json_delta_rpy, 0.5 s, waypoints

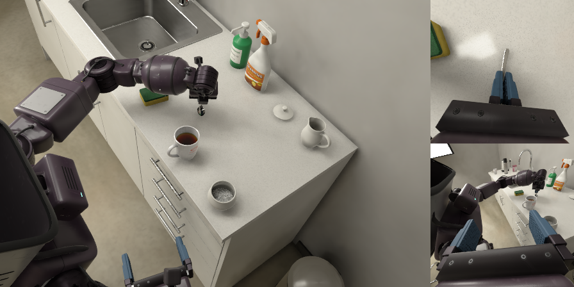R 397 -276 312, 28 95 -12, 96 -28 4, 94. L 870 209 59, 23 37 -90, 84 -54 -1, 4. Camera 295 -503 1015, 41 43 -80, 80 -59 9

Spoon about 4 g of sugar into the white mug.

{"right": {"position": {"x": -0.7, "y": 0.0, "z": 0.6}, "rotation": {"roll": 0.0, "pitch": -0.1, "yaw": 0.0}}, "left": {"position": {"x": -18.5, "y": -7.3, "z": -1.1}, "rotation": {"roll": 0.0, "pitch": -0.2, "yaw": 22.1}, "grip": 0.00}}
